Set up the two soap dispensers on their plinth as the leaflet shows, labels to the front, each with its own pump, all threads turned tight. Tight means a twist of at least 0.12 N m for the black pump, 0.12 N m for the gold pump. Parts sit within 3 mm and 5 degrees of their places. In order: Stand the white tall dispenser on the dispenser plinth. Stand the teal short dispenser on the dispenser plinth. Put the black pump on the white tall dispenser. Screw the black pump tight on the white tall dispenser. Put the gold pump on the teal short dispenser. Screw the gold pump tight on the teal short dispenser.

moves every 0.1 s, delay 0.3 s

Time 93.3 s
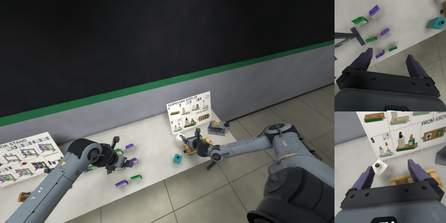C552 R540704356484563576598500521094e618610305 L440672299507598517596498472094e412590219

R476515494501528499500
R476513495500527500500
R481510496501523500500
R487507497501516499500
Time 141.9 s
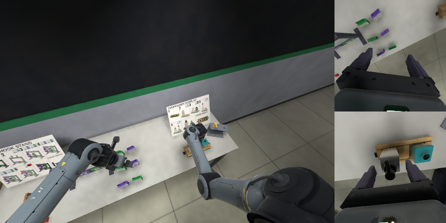C551 R550724349500600500592500539083e546653271 L438674300507598517596498473094e411592220

R500500501500456500500
R501500499500448500500
R500500499500446500500
R500500500500446500500
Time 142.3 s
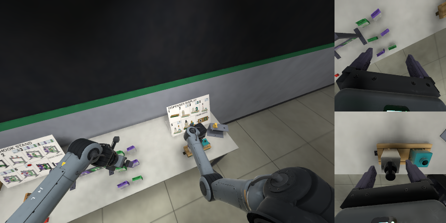C551 R550724349500600500579500561083e549654270 L438674300507598517596498473094e411592220

R500500500500446501500
R500500500500447501500
R500500500500447501500
R500500500501447501500
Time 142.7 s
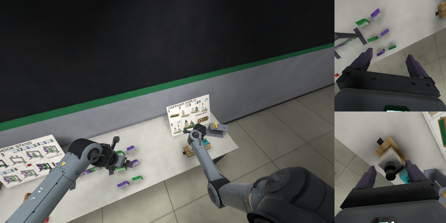C551 R550724349501600500508500600083e557656265 L438674300507598517596498473094e411592220

R500500500501447500500
R500500500500447500500
R500499501500447500500
R500500500500447500500
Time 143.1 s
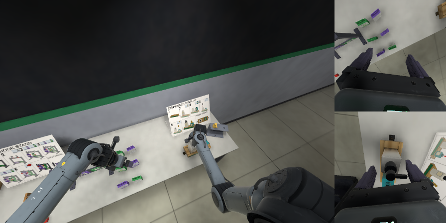C551 R550724349500600500431500573083e561656261 L438674300507598517596498473094e411592220

R501501499500446500460
R500500500500447501460
R500500500499451501460
R499500500500469500500
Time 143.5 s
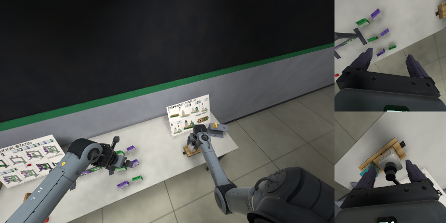C551 R550724349501600500400501497083e564657260 L438674300507598517596498473094e411592220

R500500500500490500500
R500500500500499500460
R500500501500501500460
R500500500500501500460
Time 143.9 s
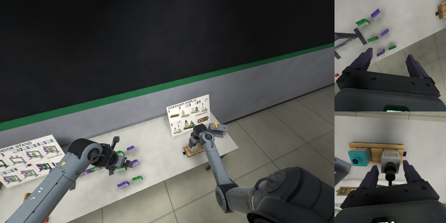C551 R550724349500600500418500442062e565657261 L438674300507598518596498473094e411592220

R500500500500500500461
R500500500500500500500
hold
hold
